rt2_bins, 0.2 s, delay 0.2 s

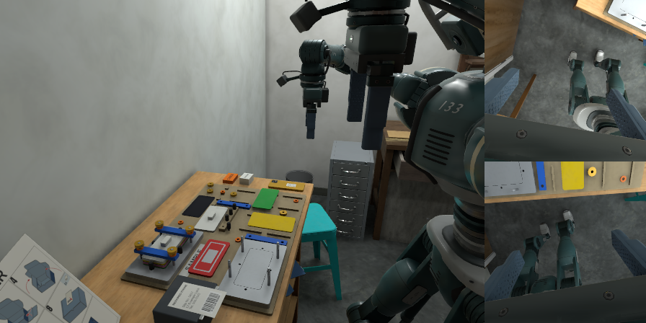R 375 -182 374, 0 0 -100, 0 -100 0, 110. L 331 301 525, 0 0 -100, 0 -100 0, 110. Base. Camera 420 731 649, 16 -91 -39, -99 -16 -3

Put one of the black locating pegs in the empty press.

0 128 128 128 128 128 128 0 128 128 128 128 128 128 0 153 115 148
